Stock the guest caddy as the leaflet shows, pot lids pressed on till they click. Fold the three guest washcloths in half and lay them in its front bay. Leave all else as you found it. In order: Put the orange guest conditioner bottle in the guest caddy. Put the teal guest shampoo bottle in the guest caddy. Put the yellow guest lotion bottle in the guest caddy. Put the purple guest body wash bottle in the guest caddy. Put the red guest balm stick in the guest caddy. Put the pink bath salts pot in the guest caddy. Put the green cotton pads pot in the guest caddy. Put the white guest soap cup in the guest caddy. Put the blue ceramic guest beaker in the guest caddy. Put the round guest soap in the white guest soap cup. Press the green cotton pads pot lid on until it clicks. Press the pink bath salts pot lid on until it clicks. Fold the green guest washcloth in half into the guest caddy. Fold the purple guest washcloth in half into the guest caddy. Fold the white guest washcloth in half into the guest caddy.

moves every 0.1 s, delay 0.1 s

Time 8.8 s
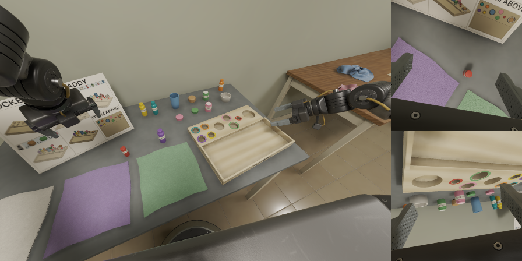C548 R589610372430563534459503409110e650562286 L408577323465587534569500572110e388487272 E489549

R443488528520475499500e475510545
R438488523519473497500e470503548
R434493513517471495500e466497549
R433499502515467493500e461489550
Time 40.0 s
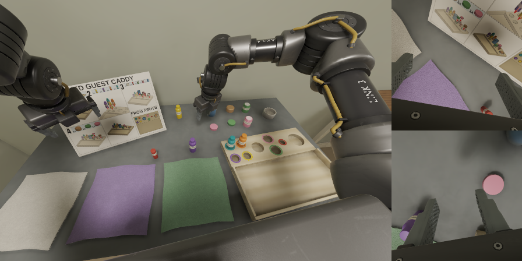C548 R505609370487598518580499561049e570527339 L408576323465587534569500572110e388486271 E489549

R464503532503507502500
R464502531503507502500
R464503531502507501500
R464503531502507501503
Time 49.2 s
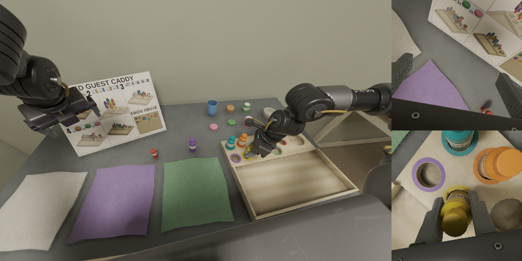C548 R557628328476597510540500592031e632546313 L408576323465587534569500572110e388486271 E489549

R499505500
R500505499
R500500500
hold
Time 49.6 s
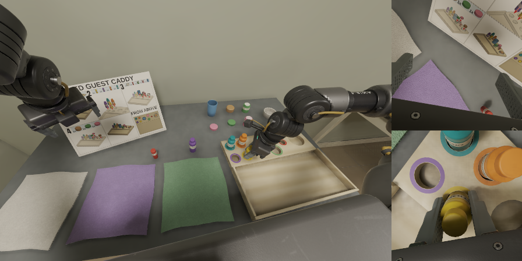C548 R557629328476596511540500592031e632547314 L408576323465587534569500572110e388486271 E489549

R500500500
hold
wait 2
R500500500500500500512
hold
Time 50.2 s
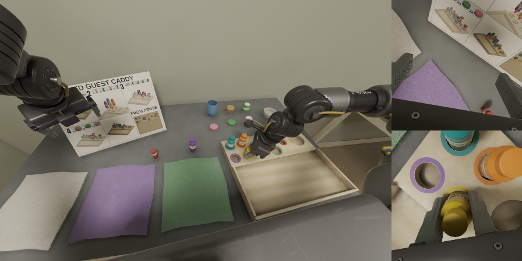C548 R557629328476597510540500592031e632547313 L408576323465587534569500572110e388486271 E489549

hold
hold
hold
hold
R500494500
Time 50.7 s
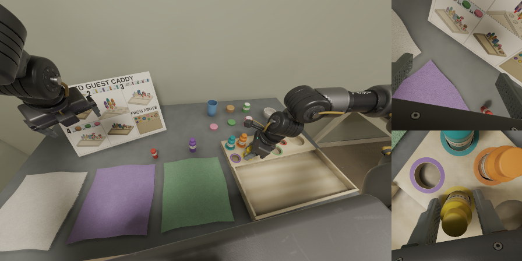C548 R557629328476597510540500592043e632547313 L408576323465587534569500572110e388486271 E489549

R500487499
R499477499
R497470500
R491464502
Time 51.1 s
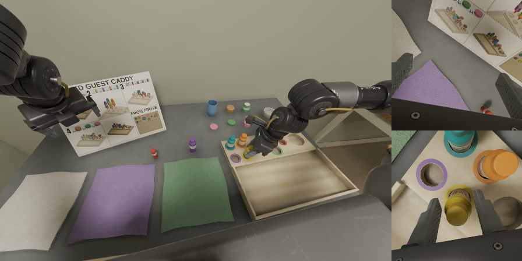C548 R556621328476596511540500592043e632542313 L408576323465587534569500572110e388486271 E489549

R484463503500500499500
R474471505499502498500
R466483507498503497503e459473528
R458494509498504496500e448478534
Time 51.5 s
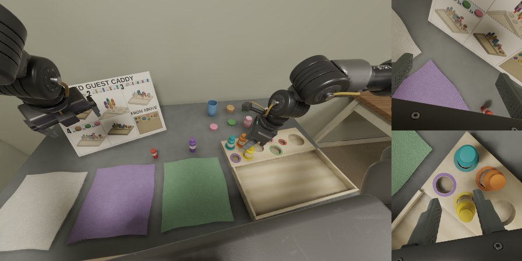C548 R547609330478597510542500591043e621532320 L408576323465587534569500572110e388486271 E489549

R455501509498505496504e442485534
R454504508497505496500e439481528
R455504508497505496500e439481522
R454503508498505496500e439489519
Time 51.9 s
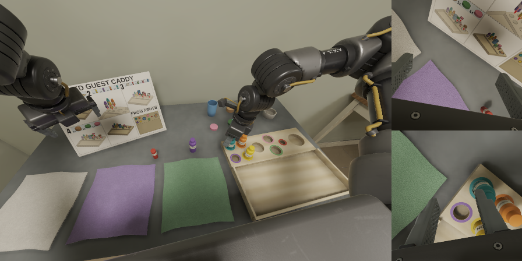C549 R528610333485599507548501588047e596524332 L408576323465587534569500572110e388486271 E489549

R454503508498505496504e441497516
R454503509498505496500
R455504509498505496500
R460503507498504496500
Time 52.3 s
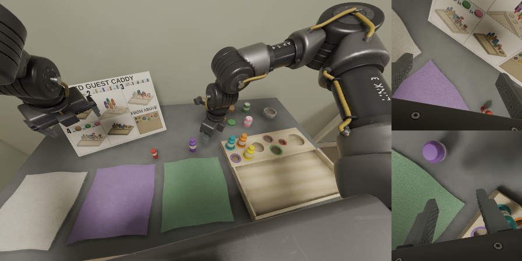C549 R509611337492600505555500584051e573523338 L408576323465587534569500572110e388486271 E489549

R466502506499504497500e456495500
R475501504499503498500e467491497
R483501503e477491496
R492501502500501500500
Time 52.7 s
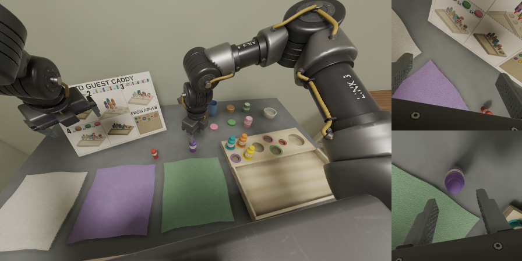C548 R499612339496600503558500582051e560522338 L408576323465587534569500572110e389486271 E489549

hold
hold
hold
hold
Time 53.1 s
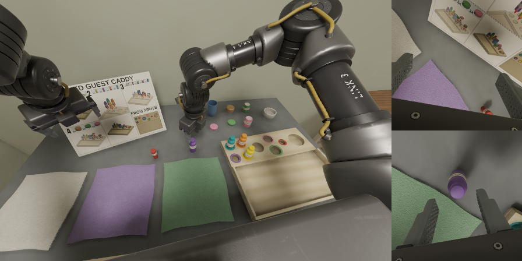C548 R497613339496600503558500581051e557521337 L408576323465587534569500572110e388486271 E489549

R500503500
R500508500
R500515501
R499520501
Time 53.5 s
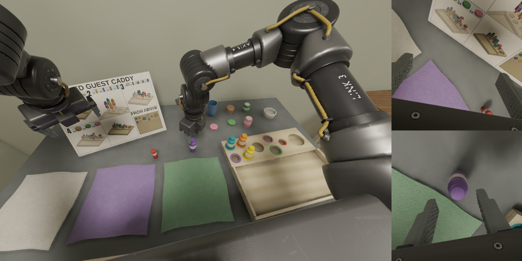C548 R497615339496600503558500581051e557522337 L408576323465587534569500572110e388486271 E489549

R499526501
R499529501500500500497
R499529501
R499524501
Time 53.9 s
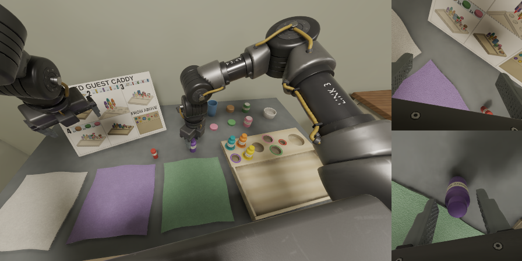C548 R497627340496600503558500581048e555531340 L408576323465587534569500572110e388486271 E489549

R500517500
R500511500
R500506500
hold
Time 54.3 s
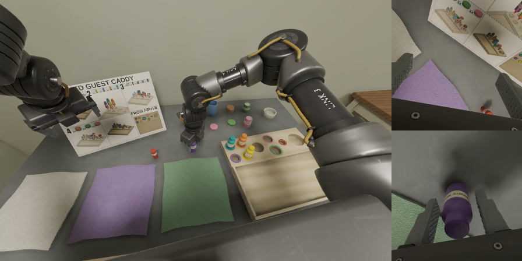C548 R497632340496600503558500581048e554535341 L408576323465587534569500572110e388486271 E489549

hold
R500499500500499500493
hold
hold
hold
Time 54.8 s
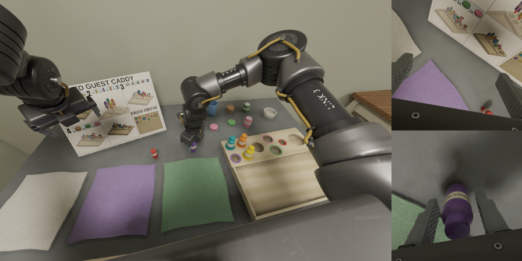C548 R497632340496600503558500582042e554535341 L408576323465587534569500572110e388486271 E489549

R500500500500500500493
hold
R500500500500500500493
hold
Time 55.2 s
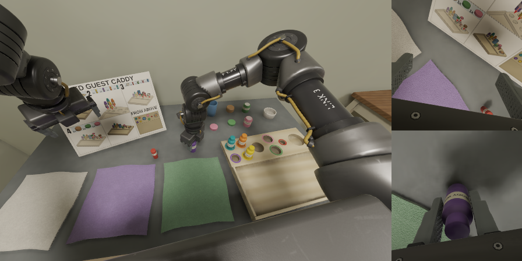C548 R497632340496600503558500582031e554535341 L408576323465587534569500572110e388486271 E489549

R500500500500500500493
hold
R501500500500500500493
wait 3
R500495499
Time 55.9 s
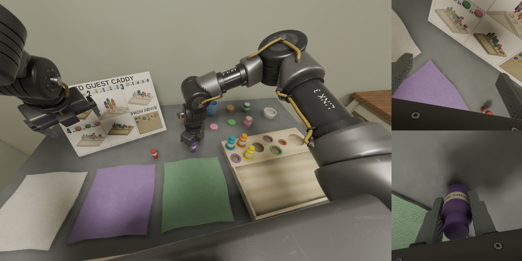C548 R497632340496600503558500582031e554535341 L408576323465587534569500572110e388486271 E489549

R501488499
R501479499
R502472499
R506467497e509474494
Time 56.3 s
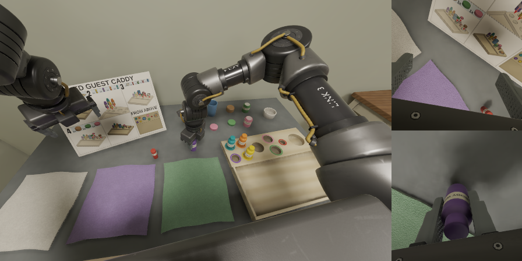C549 R497626339496600503558500582031e556530340 L408576323465587534569500572110e388486271 E489549

R511467495e513473493
R520475490
R529485485
R536494481
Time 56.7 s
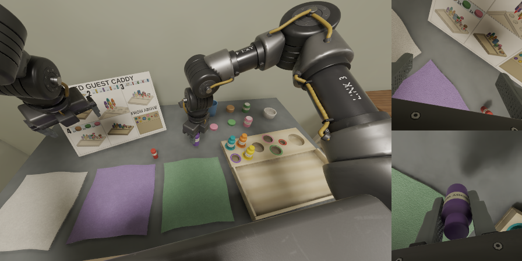C548 R503615337496600503558500582031e564522338 L408576323465587534569500572110e388486271 E489549

R539498480
R540500480
R540500480
R540500483e536497492
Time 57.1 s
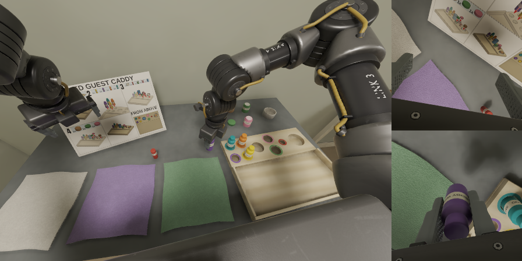C548 R519614329495600503558500582031e579521336 L408576323465587534569500572110e388486271 E489549

R541500488
R542501494500499499500
R541503498500498499500
R532510500500498500500
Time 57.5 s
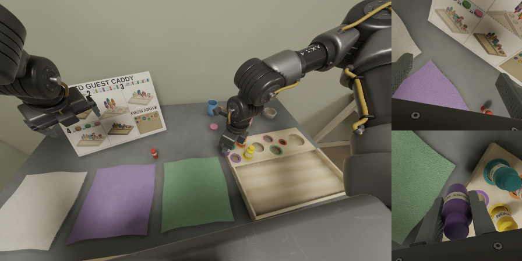C548 R536614324496600503557499582031e596522331 L408576323465587534569500572110e388486271 E489549

R520517500
R511518499
R505514500
R502507500
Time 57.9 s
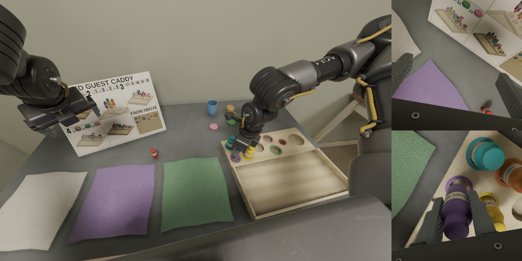C549 R544620324496600503556500583031e602528331 L408576323465587534569500572110e388486271 E489549

R500502499
R500500499
hold
hold
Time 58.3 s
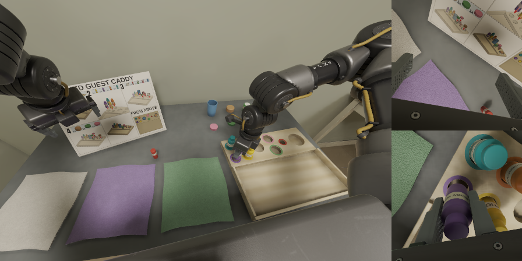C548 R544622324496600503556500583031e602529331 L408576323465587534569500572110e388486271 E489549

R500501500
R500503501
R500504501
R500505501
R500505500
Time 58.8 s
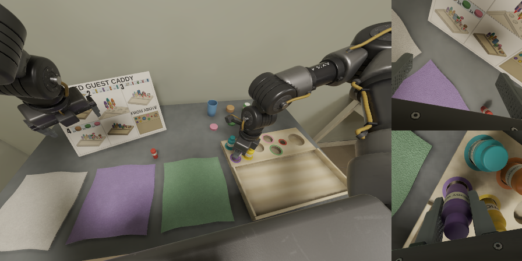C548 R544623324496600503556500583031e602530332 L408576323465587534569500572110e388486271 E489549

R500505500
R500504500e497501501
R500505500e497500501
R500505500
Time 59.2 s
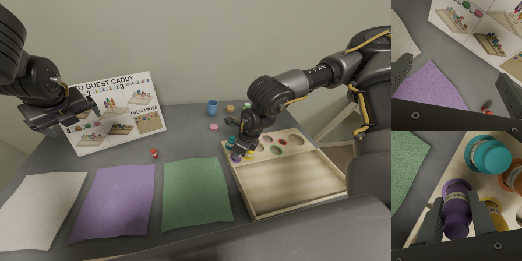C548 R544625324496600503556500583031e601531332 L408576323465587534569500572110e388486271 E489549

R500505499
R500505500
R500505500
R500505500
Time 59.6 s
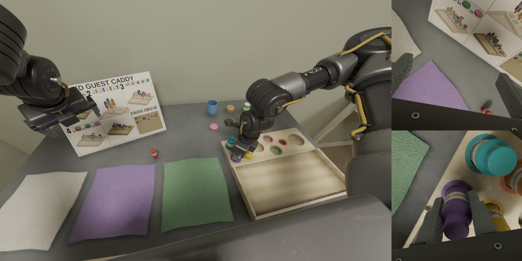C548 R544628324496600503556500583031e601533333 L408576323465587534569500572110e388486271 E489549

R500505500
R500505500
R500505500
R500500500
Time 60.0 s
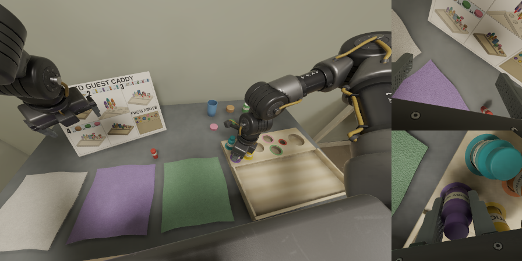C548 R544629325496600503556500583031e601534333 L408576323465587534569500572110e388486271 E489549

hold
R500500500
hold
hold
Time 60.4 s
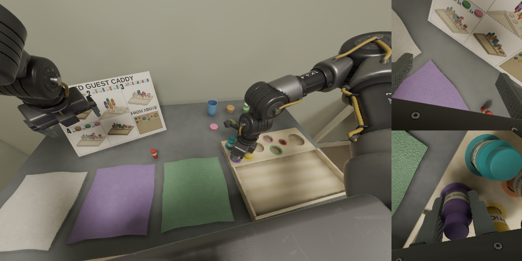C548 R544629324496600503556500583031e601534333 L408576323465587534569500572110e388486271 E489549

hold
R500500500500500500512
hold
hold
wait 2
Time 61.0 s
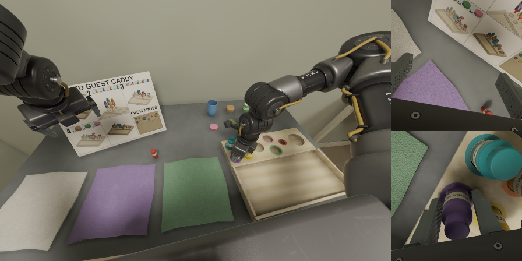C548 R544629324496600503556500583043e601534333 L408576323465587534569500572110e388486271 E489549

hold
R500494499
R500487499
R499478500
R496471500
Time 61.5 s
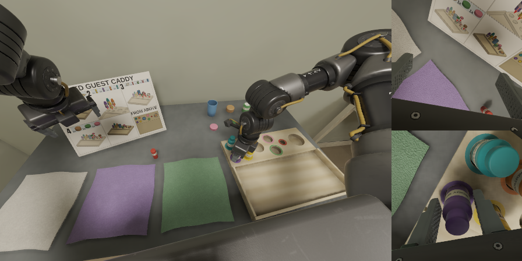C549 R544626324496600503556500583043e601530332 L408576323465587534569500572110e388486271 E489549

R489465500
R481464501
R471472502e472472501
R464482502499502499500
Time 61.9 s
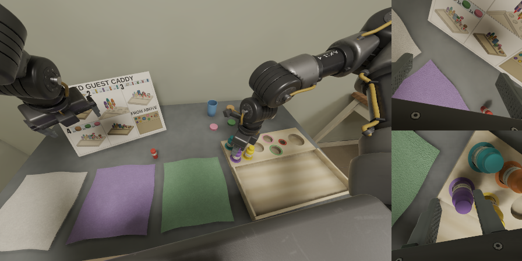C548 R538612325496600504556499583043e595519331 L408576323465587534569500572110e388486271 E489549

R458494503499503499500
R454502503499504499500
R454506503499504500500
R453506503500504500500
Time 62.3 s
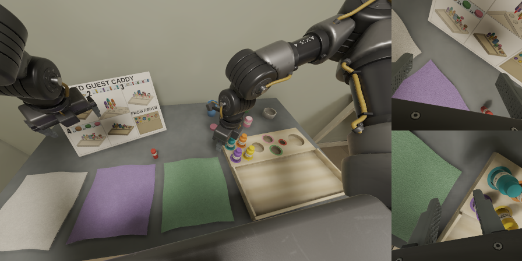C549 R521610326498600502560500580043e576517335 L408576323465587534569500572110e388486271 E489549

R453505503500504500500
R453505502500504500500e451502501
R453506502500504500500
R453506503500504500500
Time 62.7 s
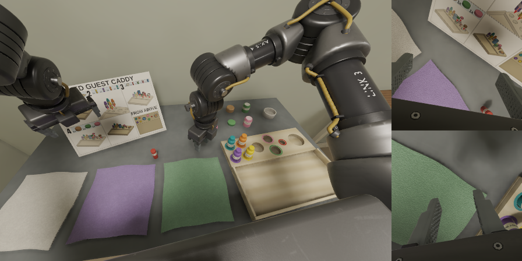C548 R502612327498600502564500577043e556519336 L408576323465587534569500572110e388486271 E489549

R454506503500504500500
R454505503500504500500
R454505502500504499500
R453505502499504500500
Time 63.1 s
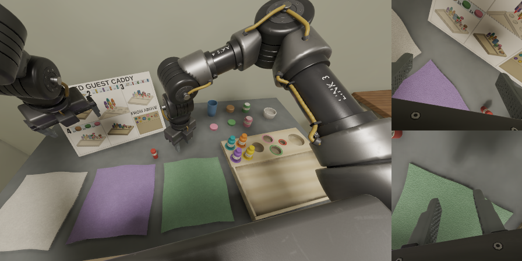C549 R482615328499600501569500573043e537522334 L408576323465587534569500572110e388486271 E489549

R453506502499504500500
R454506503500504500500
R459505503500504500500
R466504502500503500500
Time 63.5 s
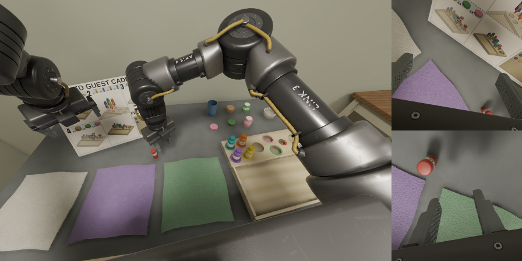C549 R463617329500600500573500569043e519527328 L408576323465587534569500572110e388486271 E489549

R475503502500502500500
R483502501
R492501501501501500500
hold
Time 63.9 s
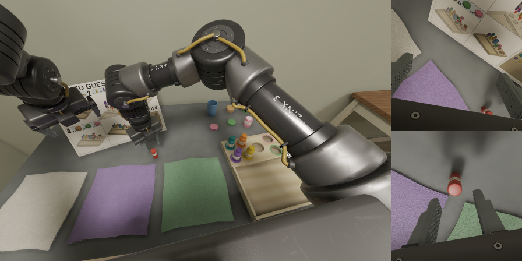C548 R454618330501600499574500567043e511529324 L408576323465587534569500572110e388486271 E489549

hold
hold
hold
R500504500
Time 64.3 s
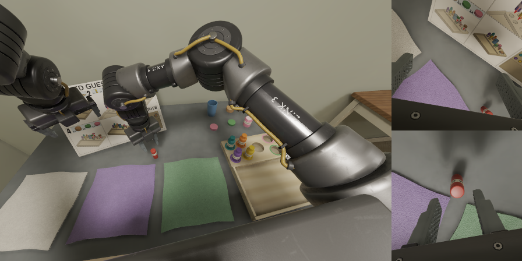C548 R454618330501600500575499566043e511529324 L408576323465587534569500572110e388486271 E489549

R500509500
R500517500
R501522500500500501497
R501525499
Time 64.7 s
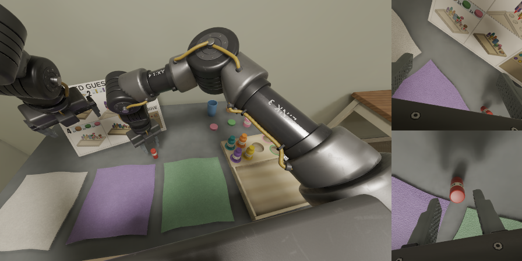C548 R454625330500600500575499566040e511533325 L408576323465587534569500572110e388486271 E489549

R501524500
R500519500
R500513499
R500506500
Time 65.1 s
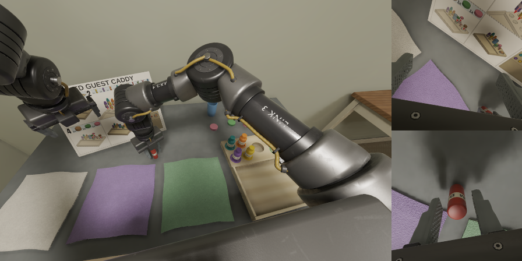C548 R454633330500600500575500566040e510539325 L408576323465587534569500572110e388486271 E489549

hold
R500500500
R500500500499500500494
hold
R500500500500500500500
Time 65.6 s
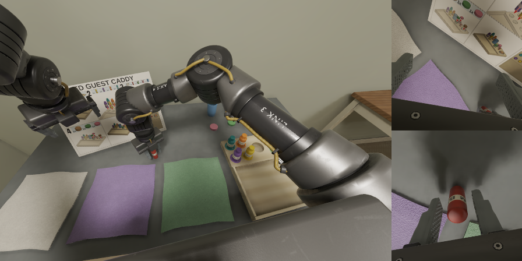C548 R454633330500600500575500566040e510539326 L408576323465587534569500572110e388486271 E489549

hold
R501500500500500500494
hold
R500500500500500500494
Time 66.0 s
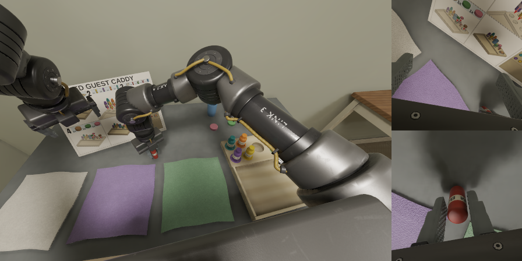C548 R454633330500600500575500566028e510539326 L408576323465587534569500572110e388486271 E489549

hold
R500499500500500500494
hold
R500500500500500500494
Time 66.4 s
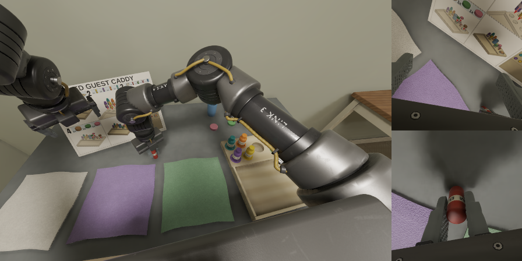C548 R454633330500600500575500566021e510539326 L408576323465587534569500572110e388486271 E489549

hold
hold
hold
R501494500
R501487500e503486499
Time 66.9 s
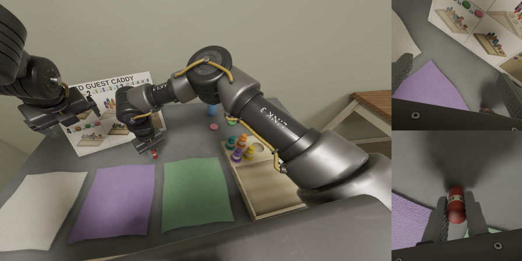C548 R454633330500600500575500566021e510539326 L408576323465587534569500572110e388486271 E489549

R502477500e505480499
R503470499500500500500
R505463500
R508461501
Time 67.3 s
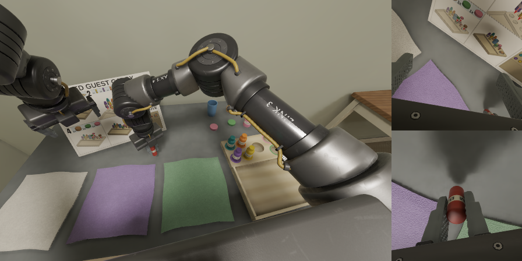C548 R455623330500600500575500566021e513530325 L408576323465587534569500572110e388486271 E489549

R518467502500501500500
R529477502500502500500
R539487504500503500500
R545492504499504500500
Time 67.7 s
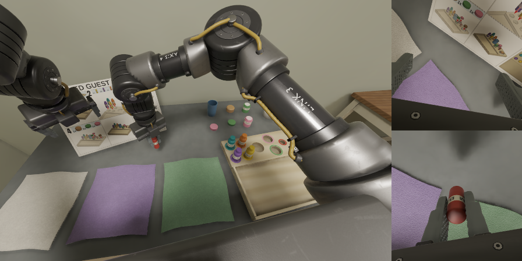C548 R463611331499600501576500565021e525522329 L408576323465587534569500572110e388486271 E489549

R547494504499504500500
R547494504499504499500
R546495504500504499500
R546495504500503499500e542486504
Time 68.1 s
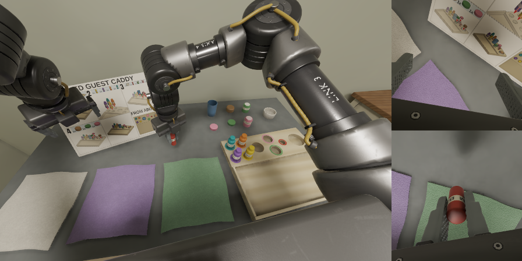C549 R482609332499600500580501561021e543520335 L408576323465587534569500572110e388486271 E489549

R547495505500503500500e542480499
R547494505500504500500e544483498
R547494504499504500500
R547494504499504499500
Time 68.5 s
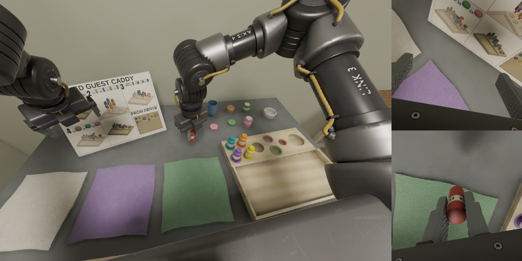C548 R501606334499600501583500556021e562514335 L408576323465587534569500572110e388486271 E489549

R547495504500504499500
R547496504500504499500
R547497505500504500500
R546498505500505500500e545500490
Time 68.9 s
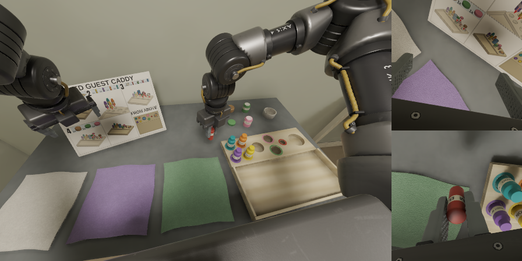C548 R521605336500600500586500552021e581514333 L408576323465587534569500572110e388486271 E489549

R547499505500506500500e544500488
R547500505500506499500
R547500506500506499500
R546500505500506500500
